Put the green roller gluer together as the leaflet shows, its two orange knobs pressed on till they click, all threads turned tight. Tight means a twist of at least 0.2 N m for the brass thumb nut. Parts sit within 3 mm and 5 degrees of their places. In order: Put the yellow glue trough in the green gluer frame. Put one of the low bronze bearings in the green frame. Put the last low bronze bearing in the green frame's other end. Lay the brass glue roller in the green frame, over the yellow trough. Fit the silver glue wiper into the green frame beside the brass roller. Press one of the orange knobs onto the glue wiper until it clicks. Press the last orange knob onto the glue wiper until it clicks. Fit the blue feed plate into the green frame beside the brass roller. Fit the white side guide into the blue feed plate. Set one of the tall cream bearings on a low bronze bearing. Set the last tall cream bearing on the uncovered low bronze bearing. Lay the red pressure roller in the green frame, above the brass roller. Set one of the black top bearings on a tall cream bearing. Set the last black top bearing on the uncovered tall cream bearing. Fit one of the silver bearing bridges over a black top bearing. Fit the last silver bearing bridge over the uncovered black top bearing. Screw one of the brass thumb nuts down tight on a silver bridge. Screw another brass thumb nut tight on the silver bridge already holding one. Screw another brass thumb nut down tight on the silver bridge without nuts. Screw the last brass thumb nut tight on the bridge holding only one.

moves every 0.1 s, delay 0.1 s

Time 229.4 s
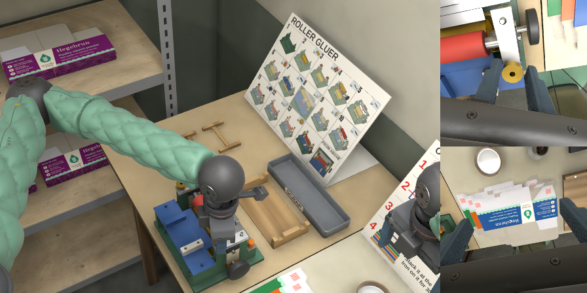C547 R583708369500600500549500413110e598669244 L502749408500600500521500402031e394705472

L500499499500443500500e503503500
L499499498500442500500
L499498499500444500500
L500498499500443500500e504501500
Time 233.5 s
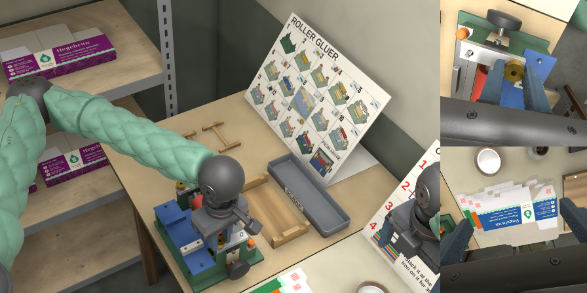C547 R583709369500600500549500413110e598669244 L502749409500600501413500452024e395704472

L500498496500557500500e503499501
L499498496500559500500e504499500
L499498496499558500500e503499500
L499498497499557500500
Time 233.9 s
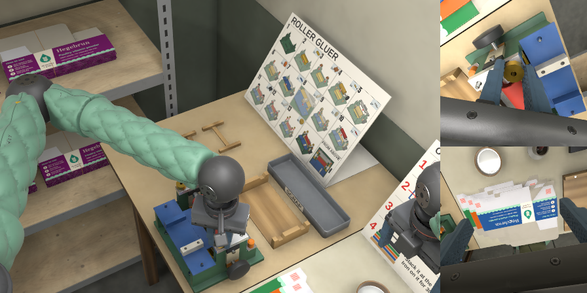C547 R583709369500600500549500413110e598669244 L502749408500600501405499533024e395703472

L499498497499558500500
L500498498500557500500
L500498498500557500500
L500498498500557500500e504499500
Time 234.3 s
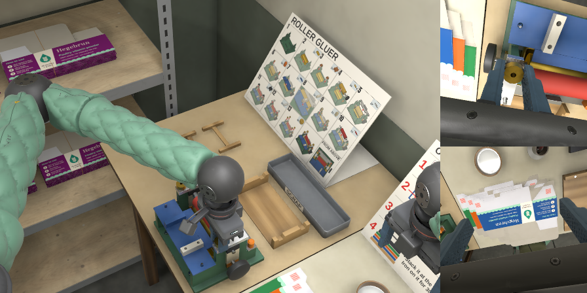C547 R583708369500600500549500413110e598669244 L502749408500600500461500592023e394703472

L500498498500554500510
L500498497499536500508
hold
L500498499500502500500
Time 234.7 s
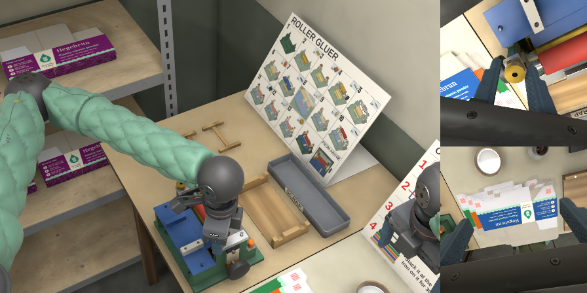C547 R583708369500600500549500413110e598669244 L502749408500600500522500598031e394702472

L500499500500496499500
L500499499500476500500
L499498499500455500500
L500498498501444500500e506502500
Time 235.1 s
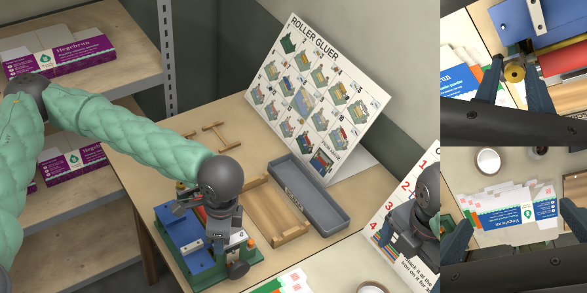C547 R583708369500600500549500413110e598669244 L502749408500600500499500600031e394703472

L500498498501443500500
L500498498500443500500
L499499499500443500500
L499499499500442500500e503502500
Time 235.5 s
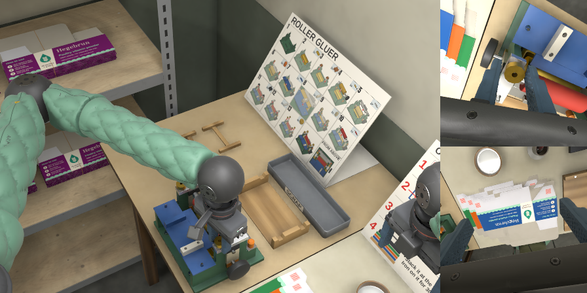C547 R583709369500600500549500413110e598669244 L502749408500600500425500567031e394703472

L500498499500443500500
L500498499500442500500
L499499498500442500500
L499499498500443500500e503503500
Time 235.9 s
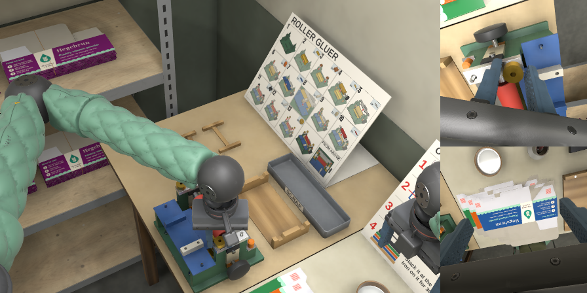C547 R583708369500600500549500413110e598669244 L502749408500600500401500490031e394704472

L500498499500443500500
L500498499500442500500
L500498498500442500500
L499499498500441500500e503502500
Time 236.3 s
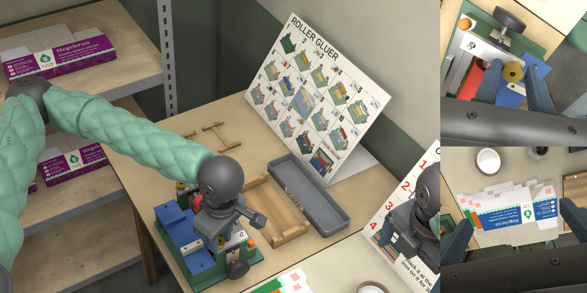C547 R583708369500600500549500413110e598669244 L502749408500600500441500419031e394705472

L499498499500443500500
L500498499500444500500
L500499499500442500500
L500499499500442500500e504501500
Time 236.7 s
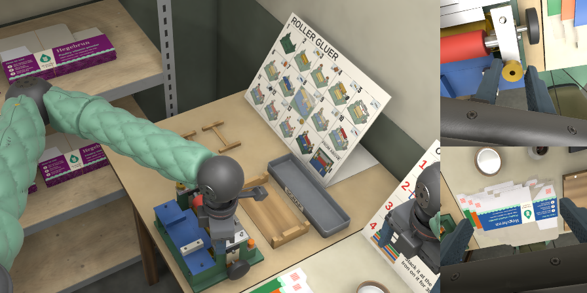C547 R583708369500600500549500413110e598669244 L502749408500600500520500402031e394705472

L499498499500442500500
L499498498500443500500
L499498498500443500500
L500498499500443500500
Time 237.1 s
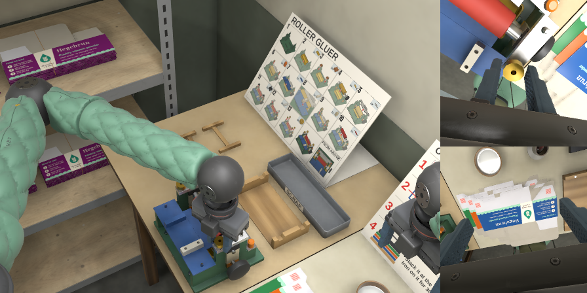C547 R583708369500600500549500413110e598669244 L502749408500600500587500450031e394706472

L500499499500442500500e503502500
L500499499500443500500
L499498499500447500500
L499499498500466500500
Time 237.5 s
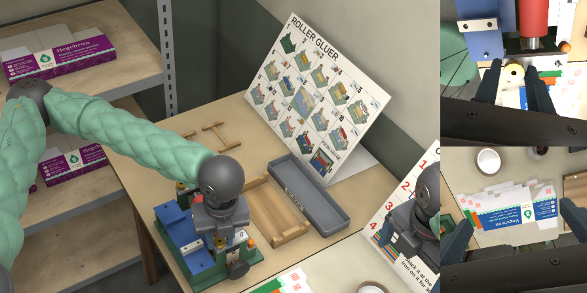C547 R583708369500600500549500413110e598669244 L502749408500600500595500530031e394706472

L500498498500486500500
hold
L500498499500500500470
hold
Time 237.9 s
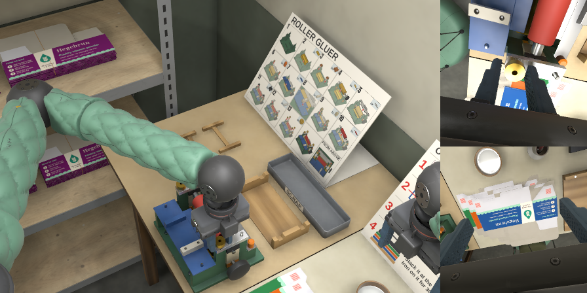C547 R583709369500600500549500413110e598669244 L502749408500600500587500550031e395707472

hold
hold
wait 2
L499498498500523500500
L499498498500547500500
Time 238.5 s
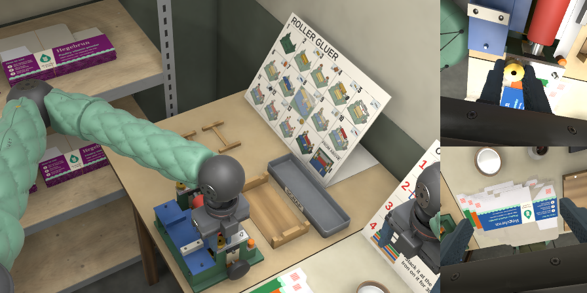C547 R583709369500600500549500413110e598669244 L502749408500600500587500549024e394707472

L499498498500557499500e503498500
L499498498500558499500
L499498499500557500500
L499498498500558500500
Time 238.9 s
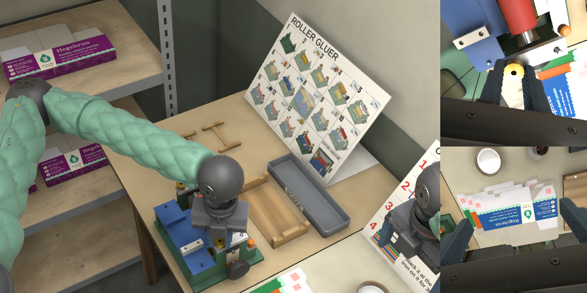C547 R583709369500600500549500413110e598669244 L502749408500600500598500478024e394706472

L500498498500557500500
L500498498500559500500e504497501
L500498498500558500500
L500498498500558500500
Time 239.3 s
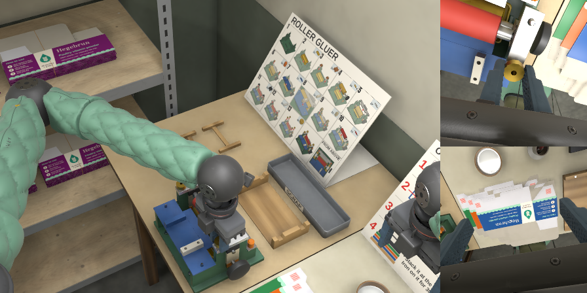C547 R583708369500600500549500413110e598669244 L502749408500600500549500413024e394705472

L500498498500557500500
L500498497500559499500
L500498497500557499500
L500498497500557500500e505500500
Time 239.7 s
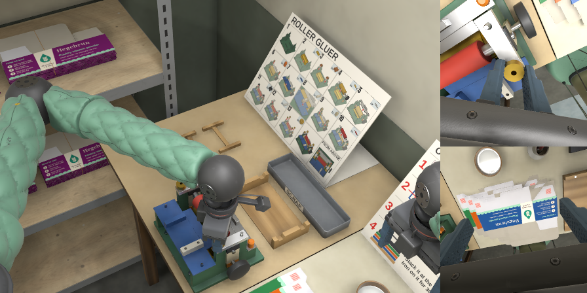C547 R583709369500600500549500413110e598669244 L502749408500600500467500406023e394705472

L499498497500557500500
L499498497500557500500
L499498497500557500500e504499500
L499498497500558500500
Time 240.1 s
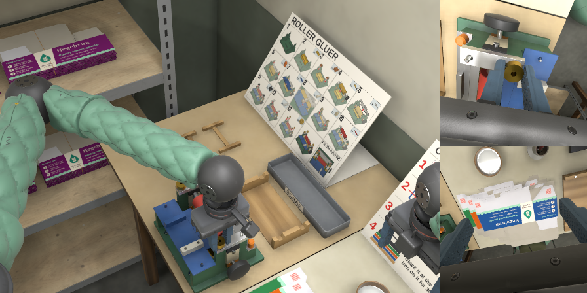C547 R583709369500600500549500413110e598669244 L502749408500600500408500460023e394704472

L499498497500558500500
L499498497500558500500
L499498497500557500500
L499498497500559500500e505498500
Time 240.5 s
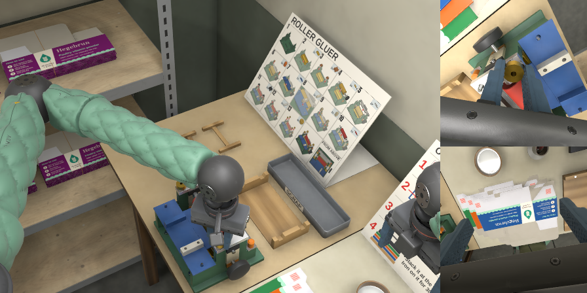C547 R583709369500600500549500413110e598669244 L502749408500600500409500541023e394704472

L499498497500559500500
L499498497500557500500
L499498497500557500500
L499498497500553500510
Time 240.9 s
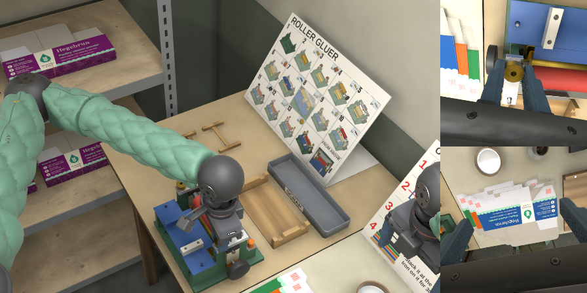C547 R583709369500600500549500413110e598669244 L502749408500600500471500596023e394703472

L499498497500534500508
L499498497500514500500
hold
L500498499500496500500
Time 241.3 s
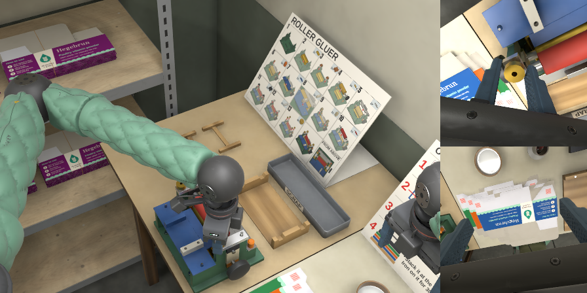C547 R583708369500600500549500413110e598669244 L502749408500600500522500598031e394703472

L500498499500476500500e504499500
L500499499500456500500
L500499499500445500500
L499499499500443500500
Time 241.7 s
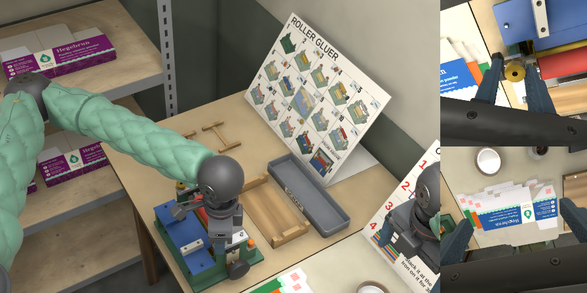C547 R583708369500600500549500413110e598669244 L502749408500600500489500599031e394702472

L499498499501442500500
L500498498501442500500e505500501
L500498498500442500500
L500498499500443500500
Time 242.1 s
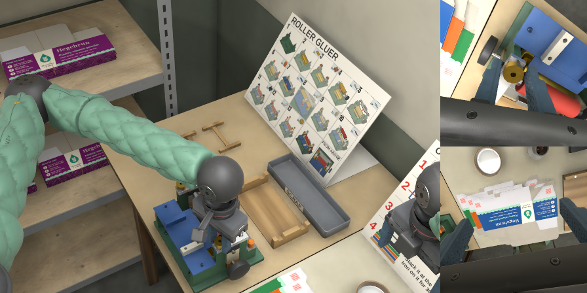C547 R583708369500600500549500413110e598669244 L502749408500600500419500558031e394703472

L499498499500442500500
L499499498500443500500
L499499498500443500500
L500498499500443500500e504502500
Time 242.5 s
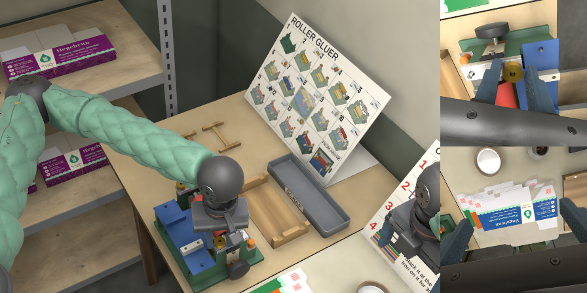C547 R583708369500600500549500413110e598669244 L502749408500600500402500479031e394704472

L500498499500443500500
L500498499500442500500
L499499498500443500500
L499499499500442500500e502503500
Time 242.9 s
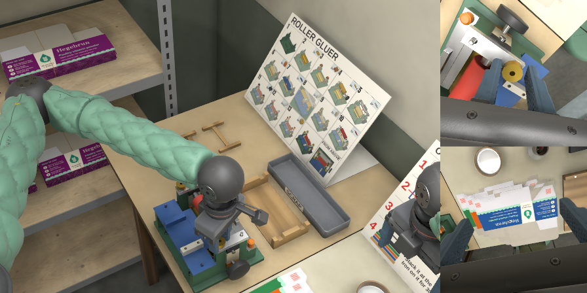C547 R583709369500600500549500413110e598669244 L502749408500600500449500414031e394705472

L500498499500442500500
L500498499500441500500
L500498498500441500500e502502501
L499499498500442500500
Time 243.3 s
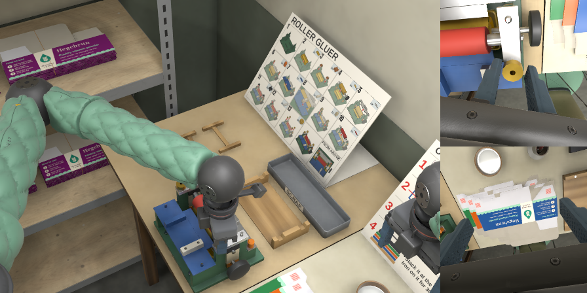C547 R583708369500600500549500413110e598669244 L502749408500600500530500405031e394706472

L499498499500442500500
L500498499500443500500
L500498499500443500500
L500499498500443500500e504502500
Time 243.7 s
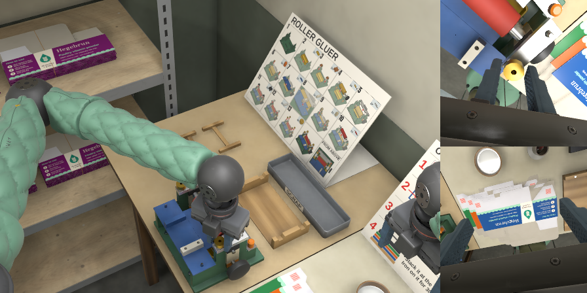C547 R583708369500600500549500413110e598669244 L502749408500600500591500459031e394706472

L500499498500443500500
L499498499500446500500
L499499499500466500500
L500498499500487500500
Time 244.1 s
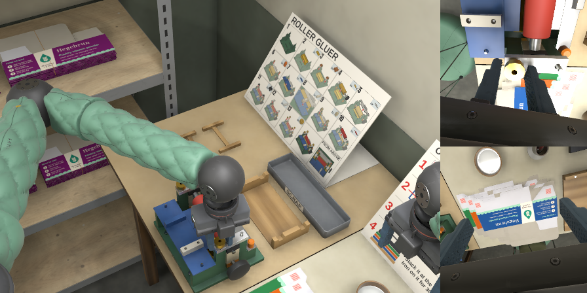C547 R583709369500600500549500413110e598669244 L502749408500600500592500539031e394707472

hold
L500498499501500500470
hold
hold
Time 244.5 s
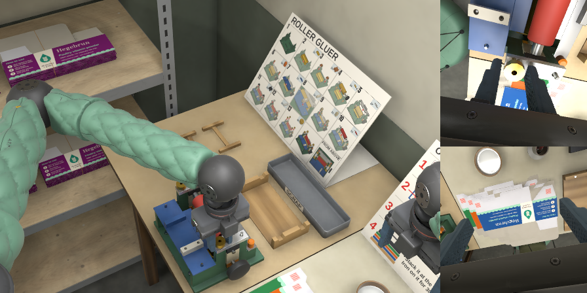C547 R583708369500600500549500413110e598669244 L502749408500600500587500549031e395707472

L499498498
hold
hold
L499498498500523500500
L499498498500547500500e502497501
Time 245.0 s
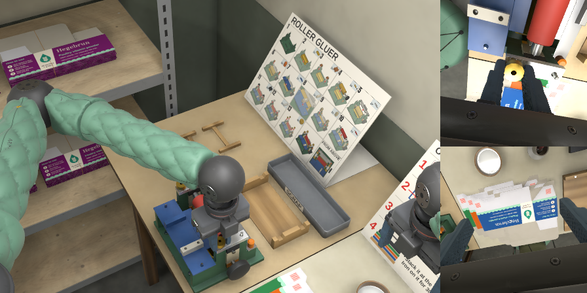C547 R583709369500600500549500413110e598669244 L502749408500600500587500549023e395707472

L499498498500558500500
L499498498500559500500
L499498498499557500500
L499498498499557500500
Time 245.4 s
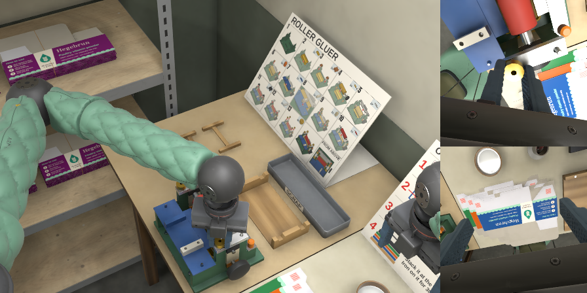C547 R583708369500600500549500413110e598669244 L502749408500600500597500477023e394706472

L499498498500559500500
L500498498500558500500e503499501
L500498498500557500500
L500498498500558500500
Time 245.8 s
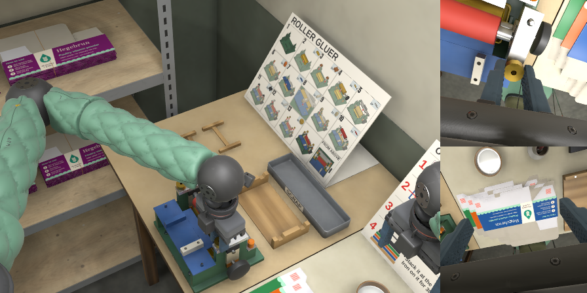C547 R583709369500600500549500413110e598669244 L502749408500600500549500413023e394705472

L500498498500557500500
L500498497500558500500e503499501
L500498497500558500500
L500498497500558500500
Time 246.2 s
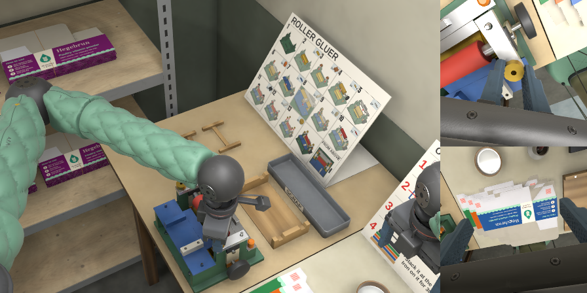C547 R583709369500600500549500413110e598669244 L502749408500600500468500405023e394705472

L500498497500557500500
L500498497500558500500
L500498497500558500500e502499501
L499498496500557500500
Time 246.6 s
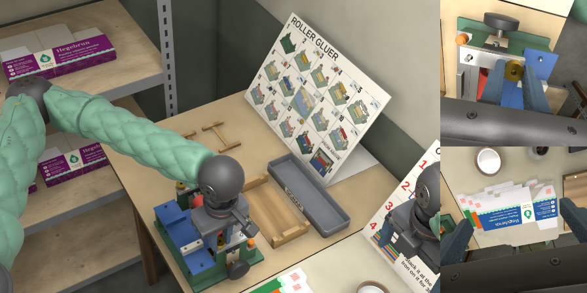C547 R583709369500600500549500413110e598669244 L502749409500600500408500461023e394705472

L499498496500559500500
L499498496500558500500
L499498496499557500500e503499500
L499498496499558500500e503499500
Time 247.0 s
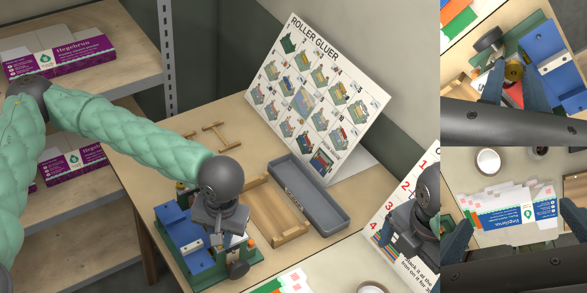C547 R583709369500600500549500413110e598669244 L502749409500600501409500542023e394704472

L499498497500558500500e504498500
L499498497500558501500
L499498497500558501500
L499498497500554500510
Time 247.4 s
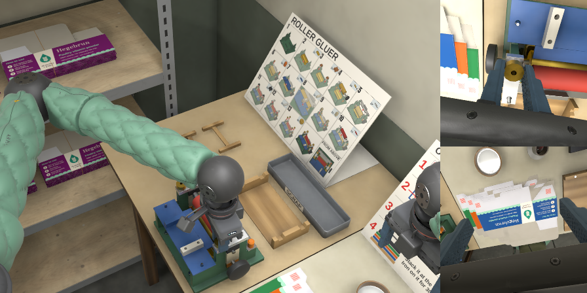C547 R583709369500600500549500413110e598669244 L502749408500600501470500595023e394702472

L498498497500534500508
hold
hold
L500498499500496500500
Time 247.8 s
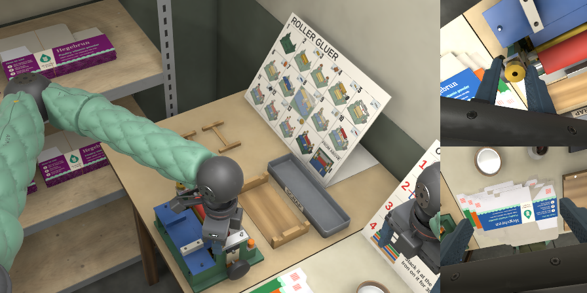C547 R583708369500600500549500413110e598669244 L502749408501600500522500598031e394703472

L500498499500477500500
L500499499500456500500
L500499499500444500500e504502500
L500498498500442500500
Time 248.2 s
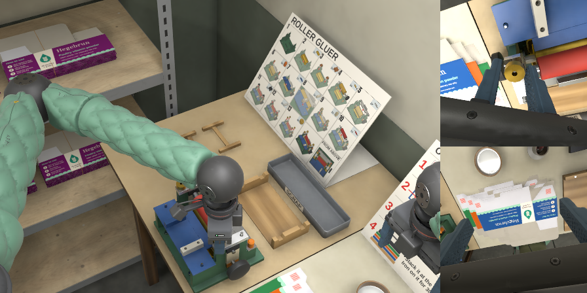C547 R583709369500600500549500413110e598669244 L502749408500600500490500600031e394703472

L500498498500442500500
L499499498500442500500
L499498499500443500500e503502500
L500498499500442500500
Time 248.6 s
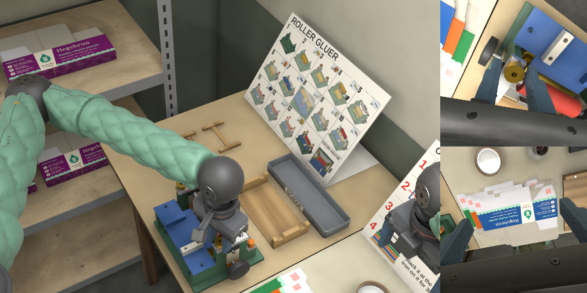C547 R583709369500600500549500413110e598669244 L502749408500600500419500559031e394704472

L500498499500442500500
L500499499500443500500
L499499499500443500500e503501500
L499499498500441500500
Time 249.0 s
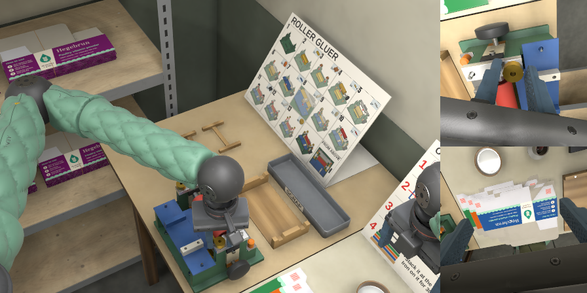C547 R583708369500600500549500413110e598669244 L502749408500600500402500480031e394704472

L500498498500443500500
L500498499500442500500
L500498499500442500500
L499498499500443500500e502502500
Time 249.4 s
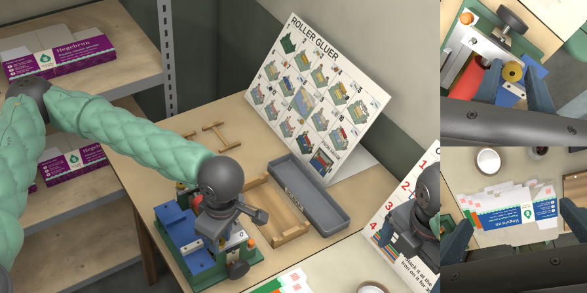C547 R583708369500600500549500413110e598669244 L502749408500600500450500413031e394705472

L499498498500443500500
L500498499500442500500
L500499498500441500500e504503500
L500499499500442500500
